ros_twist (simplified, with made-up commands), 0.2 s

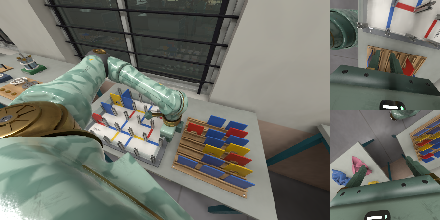R 403 -412 461, 0 0 -100, 0 100 0, 110. L 337 198 143, 0 1 -100, 95 33 1, 28. Base. Head 41 48. Camera 131 52 592, 51 44 -74, 65 -76 0

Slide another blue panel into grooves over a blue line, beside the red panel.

right_twist: {linear: {x: 0.000, y: 0.000, z: 0.000}, angular: {x: 0.00, y: 0.00, z: 0.00}}
right_gripper: {position: 0.110}
left_twist: {linear: {x: -0.031, y: -0.236, z: -0.009}, angular: {x: 0.00, y: 0.00, z: 0.00}}
left_gripper: {position: 0.028}
cmd_vel: {linear: {x: 0.000, y: 0.000}, angular: {z: 0.00}}
head: {pan: 0.00, tilt: 0.00}
